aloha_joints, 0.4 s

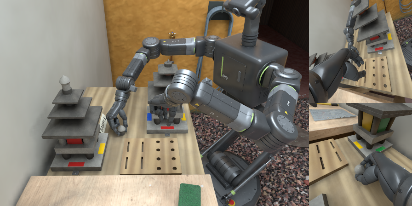R joints 94 34 -103 77 95 -30 39, 638 -75 7, -10 49 -87, 98 20 0, 11, tips 15 27 124, 16 62 126, 6 44 68, -10 41 60, -21 40 54. L joints 94 36 -59 77 108 -92 -44, 535 149 197, 0 0 -100, -1 100 0, 20, tips 15 -29 125, 23 -64 125, 7 -64 125, -10 -40 66, -21 -39 59. Torso joints 216. Base. Camera 857 695 700, -37 -74 -56, -89 45 0
[1.638, 0.630, -1.037, 1.336, 1.891, -1.603, -0.775, 0.21, 0.015, -0.029, 0.125, 0.023, -0.064, 0.125, 0.007, -0.064, 0.125, -0.010, -0.040, 0.066, -0.021, -0.039, 0.059, 1.646, 0.589, -1.794, 1.335, 1.652, -0.516, 0.687, 0.11, 0.015, 0.027, 0.124, 0.016, 0.062, 0.126, 0.006, 0.044, 0.068, -0.010, 0.041, 0.060, -0.021, 0.040, 0.054, 0.216, 0.000, 0.000, 0.000]

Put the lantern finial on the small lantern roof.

[1.638, 0.630, -1.037, 1.336, 1.891, -1.603, -0.775, 0.21, 0.015, -0.029, 0.124, 0.023, -0.064, 0.125, 0.007, -0.064, 0.126, -0.010, -0.040, 0.066, -0.021, -0.039, 0.059, 1.649, 0.589, -1.792, 1.336, 1.653, -0.519, 0.688, 0.00, 0.015, 0.034, 0.123, 0.016, 0.055, 0.124, 0.006, 0.044, 0.066, -0.010, 0.042, 0.057, -0.021, 0.041, 0.052, 0.216, 0.000, 0.000, 0.000]
